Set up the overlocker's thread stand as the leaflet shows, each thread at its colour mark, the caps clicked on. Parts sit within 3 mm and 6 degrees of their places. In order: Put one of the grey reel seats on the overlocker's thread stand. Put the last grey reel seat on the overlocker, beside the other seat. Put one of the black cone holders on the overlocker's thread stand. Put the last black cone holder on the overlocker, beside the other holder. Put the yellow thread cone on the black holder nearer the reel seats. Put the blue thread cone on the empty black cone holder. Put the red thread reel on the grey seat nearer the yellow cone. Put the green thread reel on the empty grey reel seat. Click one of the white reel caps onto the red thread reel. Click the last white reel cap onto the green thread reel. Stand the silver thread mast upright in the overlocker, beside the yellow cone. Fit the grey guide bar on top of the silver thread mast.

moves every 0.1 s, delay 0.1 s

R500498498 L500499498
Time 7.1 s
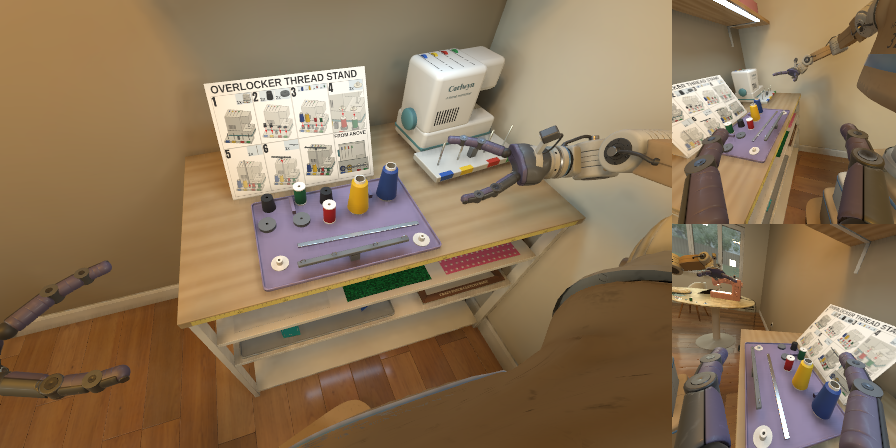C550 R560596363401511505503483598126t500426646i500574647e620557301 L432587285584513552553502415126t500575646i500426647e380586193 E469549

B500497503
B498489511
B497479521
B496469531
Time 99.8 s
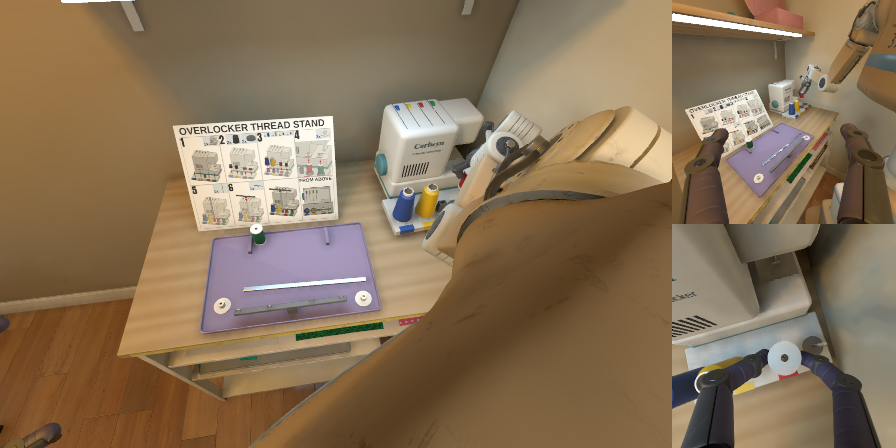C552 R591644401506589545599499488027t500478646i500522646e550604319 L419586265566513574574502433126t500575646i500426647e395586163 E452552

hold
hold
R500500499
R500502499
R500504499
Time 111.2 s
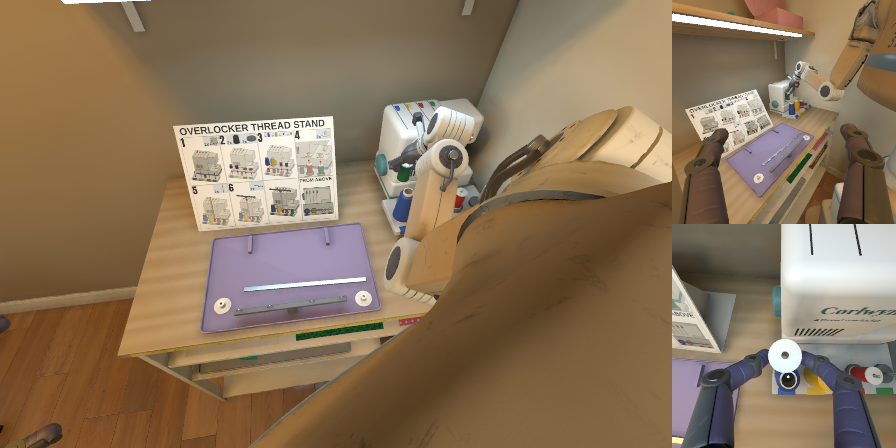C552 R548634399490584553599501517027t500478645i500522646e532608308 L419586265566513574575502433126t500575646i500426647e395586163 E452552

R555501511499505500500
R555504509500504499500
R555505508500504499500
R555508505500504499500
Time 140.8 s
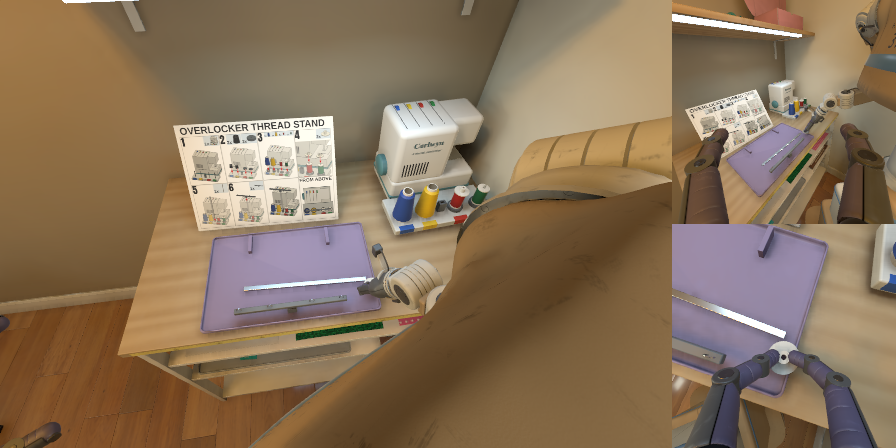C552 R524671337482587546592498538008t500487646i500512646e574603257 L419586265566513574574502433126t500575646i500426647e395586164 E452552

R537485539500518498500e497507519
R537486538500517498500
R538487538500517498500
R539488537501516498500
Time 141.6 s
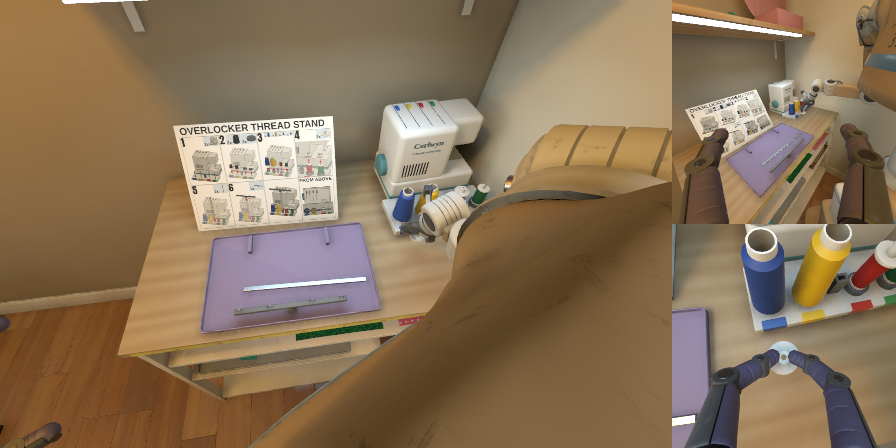C552 R556661368508587548600495493008t500487646i500512646e563611274 L419586265566513574575502433126t500575646i500426647e395586163 E452552

R543485532501508501500
R543483531501506500500
R542480530501505500500
R541477529501504501500
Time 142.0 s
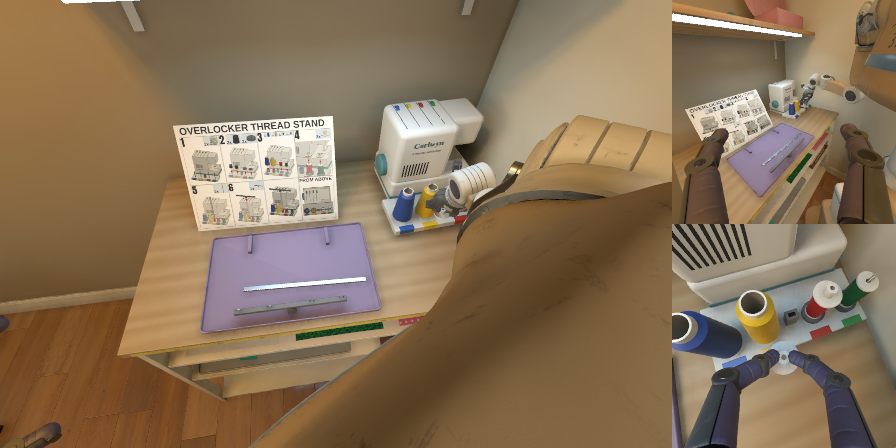C552 R574655383513587548598496481008t500487646i500512646e558612289 L419586265566513574575502433126t500575646i500426647e395586163 E452552

R541478529501503502500
R542482529
R544491527500501501500e529480533
R544501523500500501500e534478525
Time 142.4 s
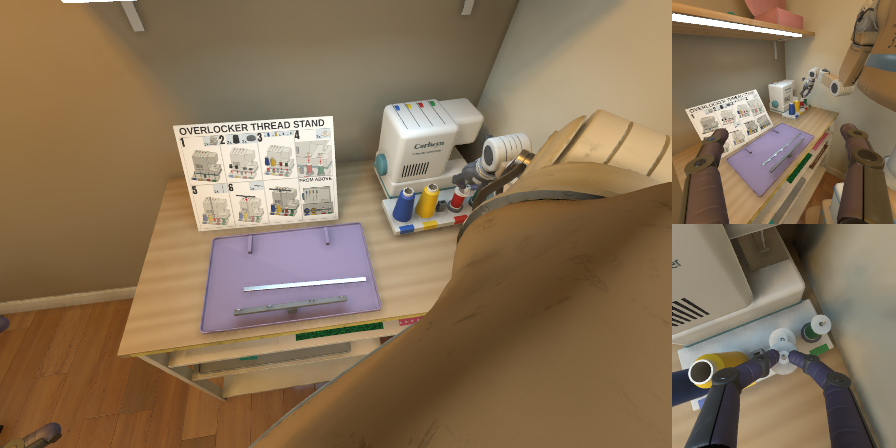C552 R592647396513587548597498477008t500487646i500512646e560607308 L419586265566513574575502433126t500575646i500426647e395586163 E452552

R537507517e529481517
R527508511501500500500
R514505504
hold
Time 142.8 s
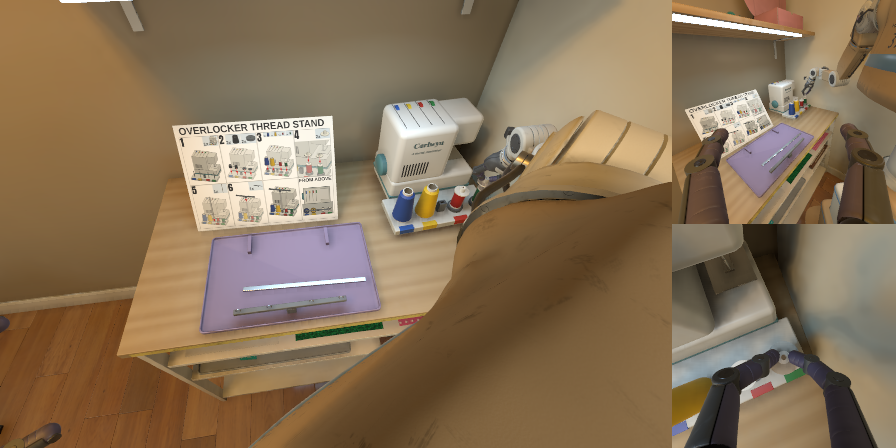C552 R607649404511587548597500477008t500487646i500512646e572599316 L419586265566514574574502433126t500575646i500426647e395586163 E452552

R500499498
hold
hold
R500501498
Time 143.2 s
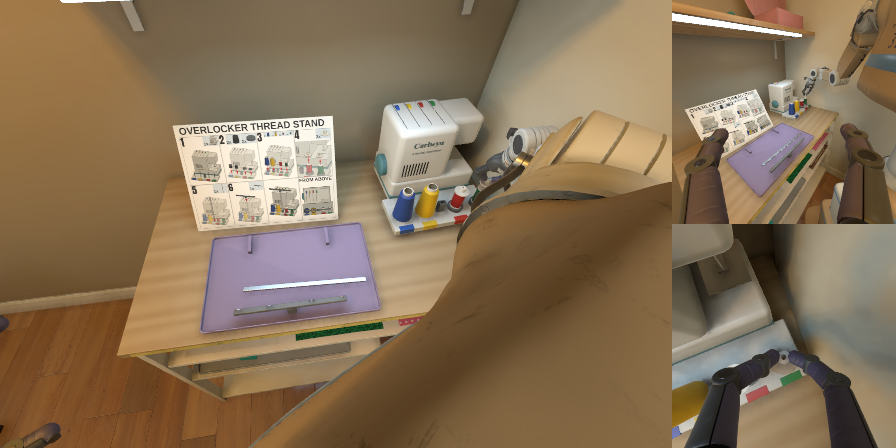C552 R608650404512587549597500477008t500487646i500512646e573598317 L419586265566513574574502433126t500575646i500426647e395586163 E452552

R500503498
R500504498
R500504498
R500504498
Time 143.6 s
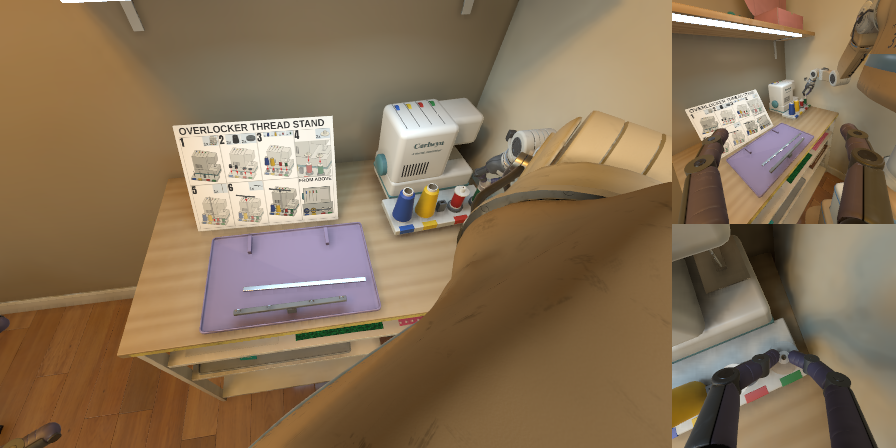C552 R608652404512587549597500477008t500487646i500512646e573599316 L419586265566513574574502433126t500575646i500426647e395586163 E452552

R500504499
R500502499
hold
hold
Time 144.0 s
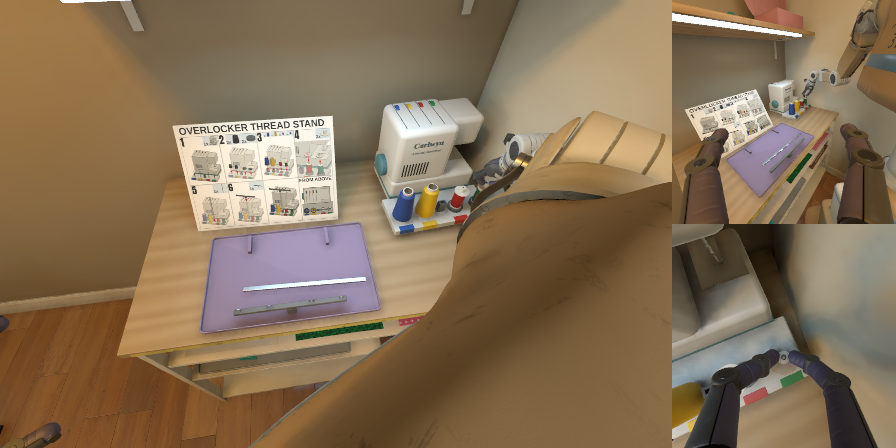C552 R608654404512587549597500477008t500487646i500512646e573599316 L419586265566513574574502433126t500575646i500426647e395586163 E452552

L500499498
hold
R500497498
R499497497
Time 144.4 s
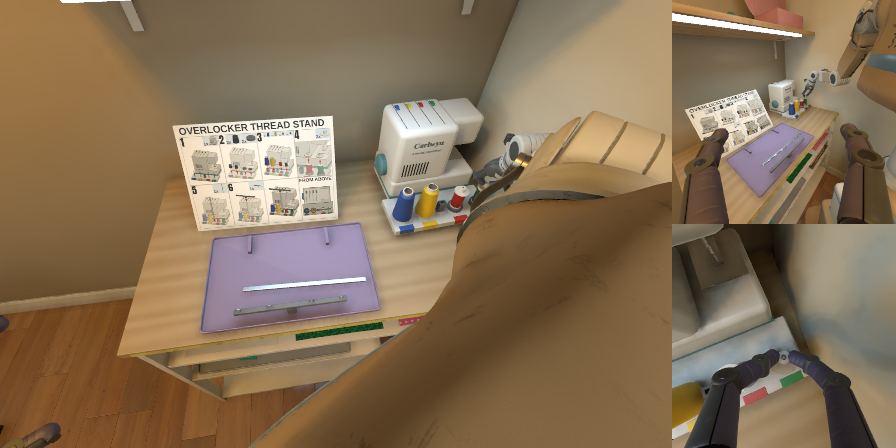C552 R608654404512587549597500477008t500487646i500512646e573599316 L419586265566513574574502433126t500575646i500426647e395586163 E452552

hold
hold
R500498499i500472485
R500500499t500524487i500464477
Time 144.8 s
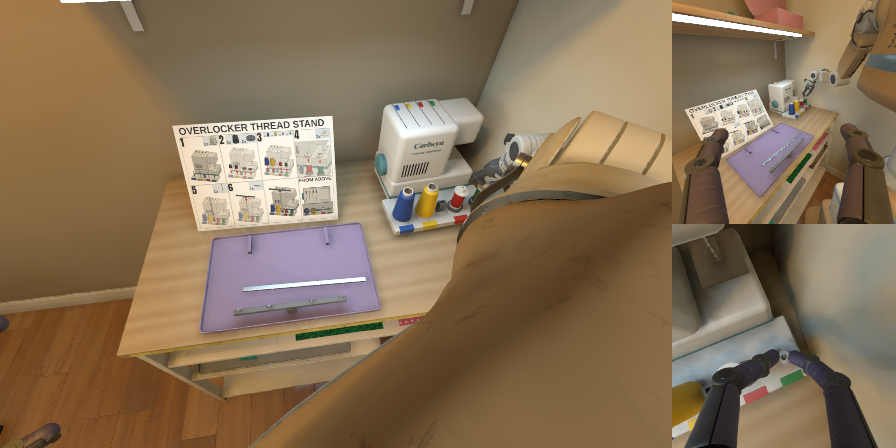C552 R608654404512587549597500477008t500487646i500512646e573599315 L419586265566513574574502433126t500575646i500426647e395586163 E452552

R500502499t500525486i500463476
R500504498
R500504498
R500506498
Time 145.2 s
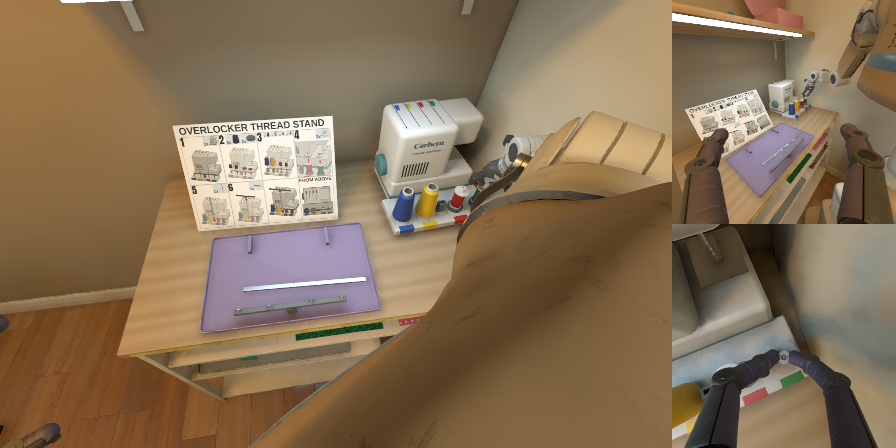C552 R608655404512586549597500477007t500488645i500512646e573599316 L419586265566513574575502433126t500575646i500426647e395586163 E452552

R500508498
R500510498
R500512498
R500515498
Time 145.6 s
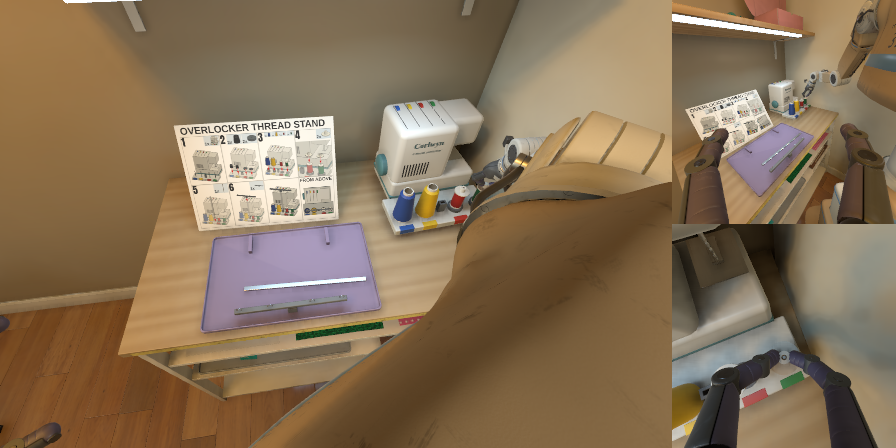C552 R609655405512586550597500477007t500488645i500512646e574599317 L419586265566513574575502433126t500575646i500426647e395586164 E452552

R500517498
R502501501500500500500
hold
hold
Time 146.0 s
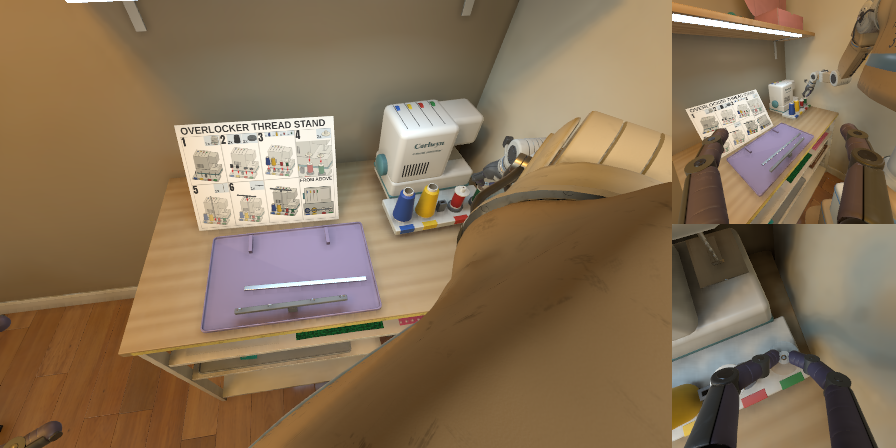C552 R609655405512586550597499477007t500488645i500511646e574599317 L419586265566513574575502433126t500575646i500426647e395586164 E452552

R501501500t500525486i500464478
hold
hold
R501499500
R501497500
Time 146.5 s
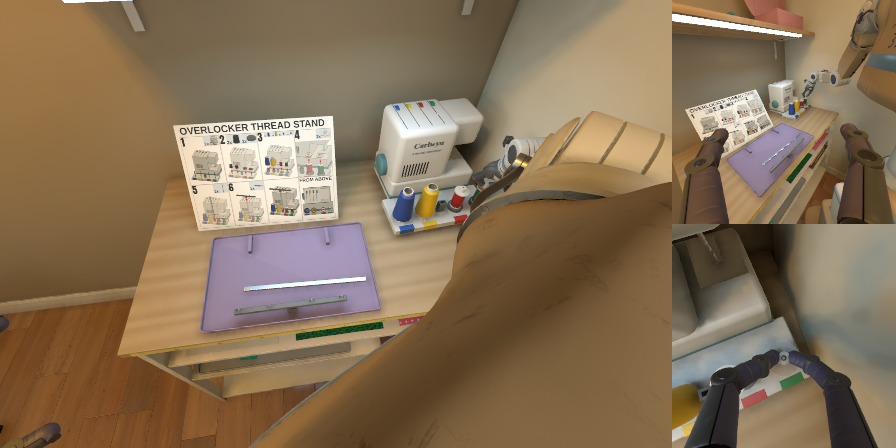C552 R609655405512586550597499477007t500488645i500511646e573599316 L419586265566513574574502433126t500575646i500426647e395586163 E452552

hold
R501497500
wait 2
Rt500513494i500480491
Rt500499500i500499500
Rt500498500i500502500
Rt500497500i500504500
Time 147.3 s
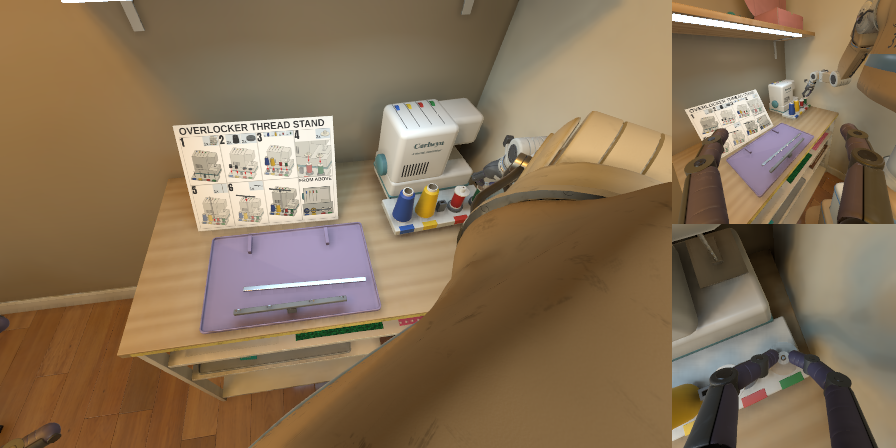C552 R608655404512586550597499477010t500486646i500512646e573599315 L419586265566513574574502433126t500575646i500426647e395586163 E452552

Rt500494500i500508500
Rt500493500i500508500
Rt500496500i500505500
hold
